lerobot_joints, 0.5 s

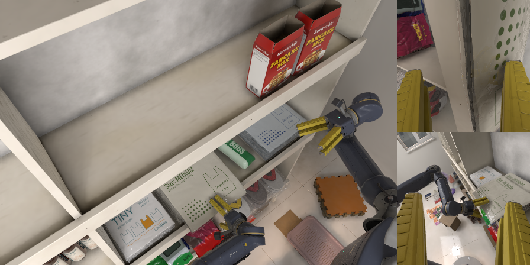R joints 53 45 15 137 -106 107 10, 393 -244 437, 45 85 -28, 72 -53 -44, 110. L joints 83 23 -112 127 45 -99 44, 569 9 33, 78 -22 -59, 56 -16 81, 110. Camera 343 465 1352, 34 -46 -82, -80 -60 1
{"right_j1.pos": 52.6, "right_j2.pos": 45.2, "right_j3.pos": 15.4, "right_j4.pos": 137.1, "right_j5.pos": -106.4, "right_j6.pos": 107.4, "right_j7.pos": 9.8, "right_grip.pos": 100, "left_j1.pos": 83.3, "left_j2.pos": 22.9, "left_j3.pos": -112.5, "left_j4.pos": 126.6, "left_j5.pos": 45.1, "left_j6.pos": -99.0, "left_j7.pos": 44.3, "left_grip.pos": 100}

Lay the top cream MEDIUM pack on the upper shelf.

{"right_j1.pos": 52.6, "right_j2.pos": 45.3, "right_j3.pos": 15.4, "right_j4.pos": 137.1, "right_j5.pos": -106.4, "right_j6.pos": 107.4, "right_j7.pos": 9.8, "right_grip.pos": 100, "left_j1.pos": 79.3, "left_j2.pos": 22.9, "left_j3.pos": -114.6, "left_j4.pos": 127.3, "left_j5.pos": 25.3, "left_j6.pos": -109.5, "left_j7.pos": 51.9, "left_grip.pos": 50}
